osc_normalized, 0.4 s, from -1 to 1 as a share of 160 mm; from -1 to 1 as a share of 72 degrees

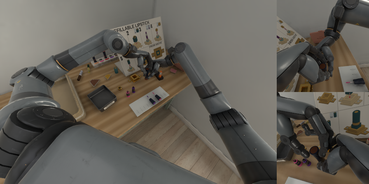R 523 129 93, -71 31 -63, 55 80 -23, 6, tips 16 31 123, 25 60 124, 6 45 64, -13 42 56. L 517 132 144, -10 -43 -90, -96 29 -3, 25, tips 17 -26 123, 25 -67 124, 6 -68 124, -13 -40 61. Base. Head 22 54. Camera 120 28 491, 54 22 -81, 37 -93 0

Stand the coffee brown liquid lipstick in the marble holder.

[-0.007, -0.011, -0.013, -0.007, -0.001, -0.505, 1.00, 0.000, 0.000, 0.000, 0.000, 0.000, 0.000, 0.000, 0.000, 0.000, 0.000, 0.000, 0.000, 0.000, -0.010, -0.008, 0.002, 0.008, 0.501, 0.42, 0.000, 0.000, 0.000, 0.002, -0.009, 0.000, 0.000, -0.007, 0.000, 0.000, 0.001, 0.030, 0.000, 0.000, 0.000, 0.000, 0.000]
